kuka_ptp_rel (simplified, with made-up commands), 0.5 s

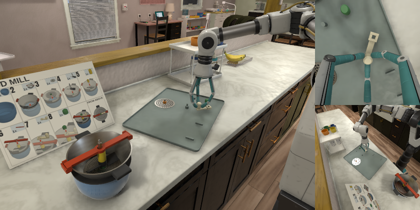R joints 112 59 -122 101 -82 74 77, 492 -291 47, 0 0 -100, -77 64 0, 18, tips 0 -14 199, 14 8 199, -14 8 198. Torso joints 402. Base. Camera 24 437 504, 63 -61 -48, -69 -72 2

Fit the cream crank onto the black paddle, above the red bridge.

PTP_REL {A1 5.02, A2 0.35, A3 2.46, A4 5.02, A5 -0.05, A6 -0.14, A7 -6.97}
GRIP(3.4)
